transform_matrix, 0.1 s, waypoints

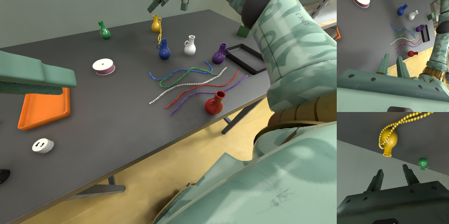R 850 -426 116, 77 23 -59, -47 84 -28, 54. L 434 -5 180, 20 -66 -72, -61 -66 44, 22. Camera 268 -44 271, 43 -35 -83, -63 -78 0
right matrix: -0.431 -0.469 0.771 0.850 -0.495 0.837 0.232 -0.426 -0.755 -0.282 -0.592 0.116; gripper: 0.054
left matrix: 0.766 -0.612 0.196 0.434 -0.357 -0.659 -0.662 -0.005 0.535 0.437 -0.723 0.180; gripper: 0.022

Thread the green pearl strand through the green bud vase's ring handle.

right matrix: -0.385 -0.495 0.779 0.849 -0.570 0.791 0.222 -0.417 -0.726 -0.358 -0.587 0.125
left matrix: 0.765 -0.614 0.196 0.433 -0.360 -0.659 -0.660 -0.005 0.534 0.435 -0.725 0.180
